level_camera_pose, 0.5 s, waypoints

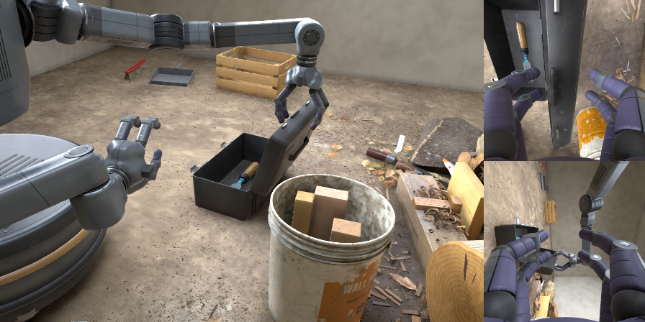R -201 417 860, 12 0 99, 0 -100 0, 52, tips 22 -36 176, 22 35 176, -22 35 176, -22 -36 176. L 207 499 1222, 0 100 1, 90 0 -43, 85, tips 22 52 176, 22 -52 175, -22 -52 176, -22 51 175. Camera 814, 2 47 88, 100 -4 0
R450604465512500599500400500052t500500500i500500500m500500500r500500500 L552625556500600501590500457085t500500500i500500500m500500500r500500500

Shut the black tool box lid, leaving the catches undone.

L536627563511599490589485457086
